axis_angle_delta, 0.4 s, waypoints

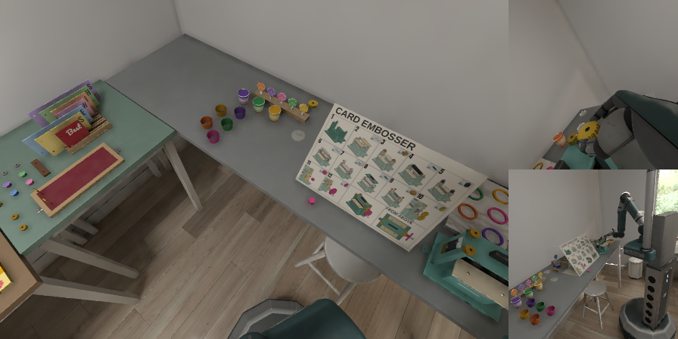R 589 -31 1024, 82 49 -29, 52 -85 3, 20, tips 15 22 124, 15 71 125, 6 43 66. Base. Head 64 58. Camera -29 235 1618, 23 48 -85, 90 -43 0

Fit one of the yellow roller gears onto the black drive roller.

position: 0.9 -2.3 0.7; rotation: 0.59 0.75 -0.29 22.8; gripper: 0.5; thumb: 0.1 1.8 -0.4; index: 0.2 -1.7 -0.4; middle: 0.0 0.0 -0.2
base: 0.0 0.0 0.0
head: -0.1 0.0
